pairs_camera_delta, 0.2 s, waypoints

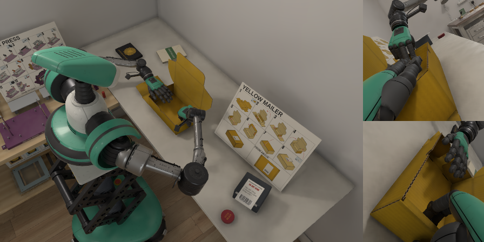R 27 9 1543, 18 49 85, -60 -63 49, 11, tips 15 33 125, 23 58 124, 6 58 123, -11 43 54, -22 42 50. L -128 -103 1663, 23 89 40, -57 -21 80, 29, tips 52 -105 74, 27 -143 97, 4 -153 102, -18 -145 98, -40 -123 85. Base. Camera 2061, -1 -61 -79

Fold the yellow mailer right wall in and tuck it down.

R: position x=+0 y=+16 z=+15 rotation rx=-0.8 ry=-1.3 rz=+1.4 grip=-11 thumb thumb_x=+0 thumb_y=+14 thumb_z=-4 index index_x=+0 index_y=+0 index_z=+0 middle middle_x=+0 middle_y=+0 middle_z=+0 ring ring_x=+0 ring_y=+0 ring_z=+2 little little_x=+1 little_y=-1 little_z=+1 | L: position x=+2 y=+5 z=+4 rotation rx=+0.2 ry=+0.2 rz=-0.2 grip=+1 thumb thumb_x=+1 thumb_y=+0 thumb_z=+0 index index_x=+0 index_y=-1 index_z=-1 middle middle_x=+0 middle_y=+1 middle_z=+1 ring ring_x=+0 ring_y=+0 ring_z=+0 little little_x=+0 little_y=+0 little_z=+0 | base forward=+0 left=+0 turn_left=+0.0
